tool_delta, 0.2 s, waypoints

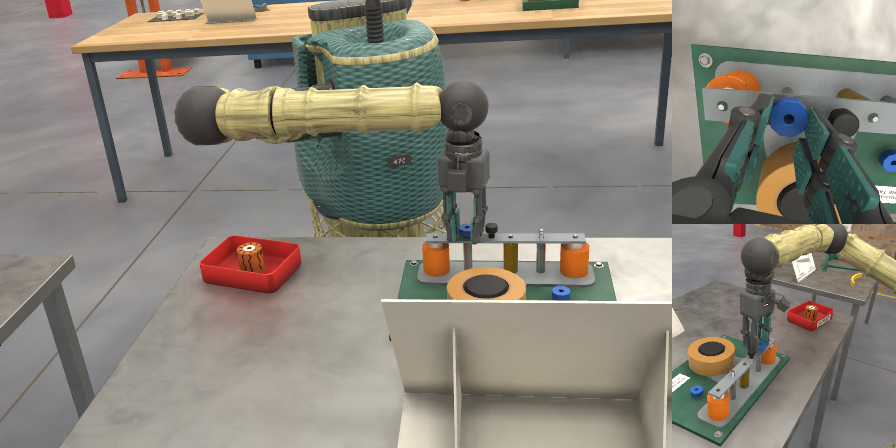R 171 651 1253, 0 100 0, 92 0 -39, 30. Camera 754, -4 44 90, 100 10 0

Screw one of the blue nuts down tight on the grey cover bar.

R501493500500500552492
